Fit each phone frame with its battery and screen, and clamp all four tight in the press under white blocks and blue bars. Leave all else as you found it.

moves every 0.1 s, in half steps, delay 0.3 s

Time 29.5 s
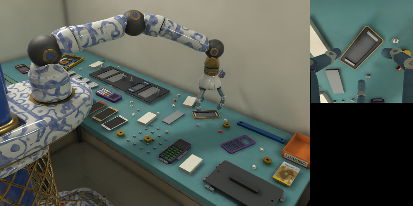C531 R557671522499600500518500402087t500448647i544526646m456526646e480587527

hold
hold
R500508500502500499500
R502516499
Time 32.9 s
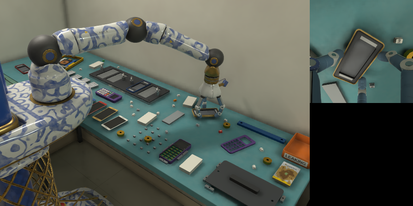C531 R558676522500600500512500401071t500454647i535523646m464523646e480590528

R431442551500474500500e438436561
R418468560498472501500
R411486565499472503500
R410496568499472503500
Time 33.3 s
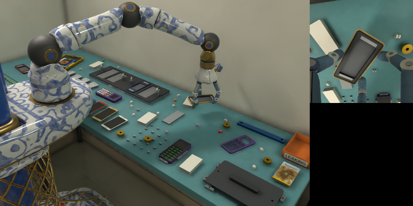C531 R551661527501600501525501403071t500454647i535523646m464523646e475578533

R410500568499472503500
R409500568498472501500e423470544
R410500566498472501500e422472537
R410500566501472502500e425472529
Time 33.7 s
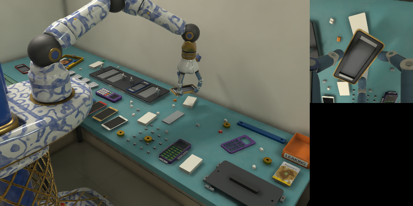C531 R532658541500600501545501410071t500454647i535523646m464523646e459566546

R411502565501472502500
R413508564499474503500
R417518562498474501500
R435538549500478500500
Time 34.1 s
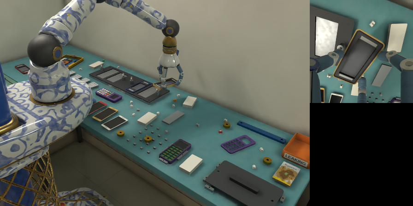C531 R511658556500600501564500423071t500454647i535523646m464523646e438558555

R457556532501484502500
R483556515501492502500e499530516
R495542504
R498522501
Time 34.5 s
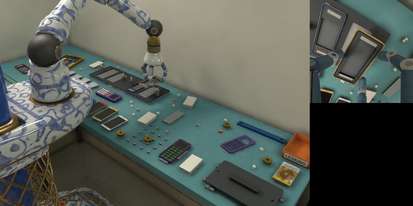C531 R497666567500600500575500434071t500454647i535523646m464523646e430558558

R499508498
hold
hold
hold
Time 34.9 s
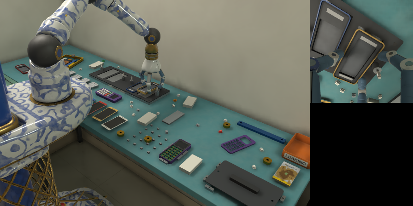C531 R496672568500600500576500435071t500454647i535523646m464523646e430562560

hold
R503506501499498498500
R504512503
R504514503
R502512499
R500508500
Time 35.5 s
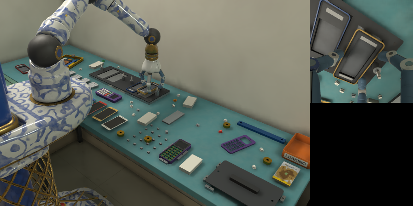C531 R496673567500600500577500436071t500454647i535523646m464523646e431563560

R498506501
hold
Rt500505500m501497500
Rt500503500i501498500m499498500
